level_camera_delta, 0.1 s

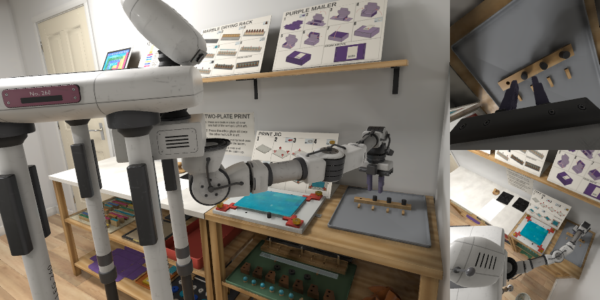R 572 454 1058, 6 100 6, 66 0 -75, 29. Base. Camera 1326, -2 23 97, 100 7 0

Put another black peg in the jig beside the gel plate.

R501512502 B500500500
